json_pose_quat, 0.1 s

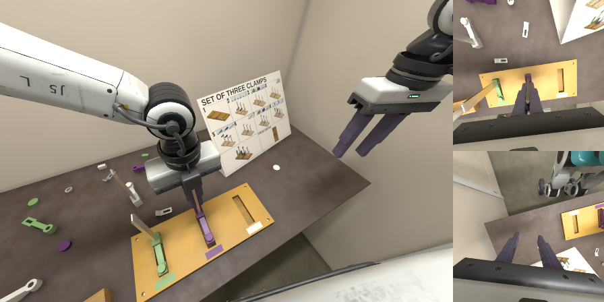R 339 -370 1068, 0 0 -100, 15 99 0, 50. L 348 16 965, 0 0 -100, 25 -97 0, 6. Base. Camera 149 -18 1339, 68 -15 -72, -22 -97 0
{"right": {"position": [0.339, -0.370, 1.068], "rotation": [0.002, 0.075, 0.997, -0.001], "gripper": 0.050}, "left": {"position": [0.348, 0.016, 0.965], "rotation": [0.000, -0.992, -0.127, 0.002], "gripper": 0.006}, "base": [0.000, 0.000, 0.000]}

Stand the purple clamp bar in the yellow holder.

{"left": {"position": [0.347, 0.018, 0.957], "rotation": [-0.002, -0.991, -0.131, 0.007], "gripper": 0.000}}
